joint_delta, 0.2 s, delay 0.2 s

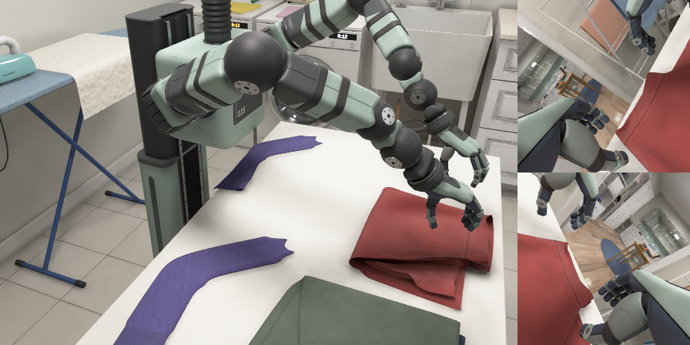R joints 126 23 36 92 17 0 -43, 624 -117 106, 12 5 -99, 89 44 13, 46, tips 12 10 104, 18 69 105, 3 69 105, -10 69 102. L joints 126 9 42 91 33 9 -18, 622 51 108, 15 -2 -99, -97 19 -15, 46, tips 12 -10 105, 18 -69 105, 4 -68 105, -10 -69 102. Torso joints 647. Base. Camera 636 -921 640, -40 76 -51, 89 46 -1

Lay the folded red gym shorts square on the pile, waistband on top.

R555589484650504562473506t500496500i500504500m500504500r500504500 L539485530619583561637508t500505500i500496500m500495500r500496500
